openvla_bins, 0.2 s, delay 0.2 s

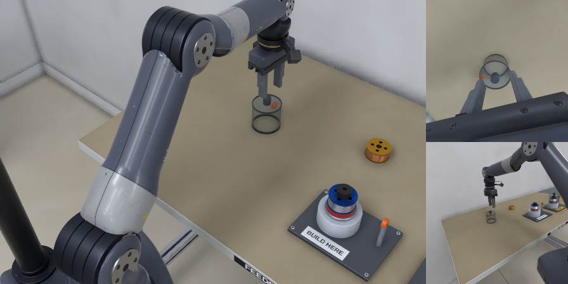R 138 -132 1224, 4 72 69, -71 51 -49, 45. Base. Camera 891, -4 -72 -69

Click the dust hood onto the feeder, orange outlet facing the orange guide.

128 127 129 128 127 128 104 128 128 128
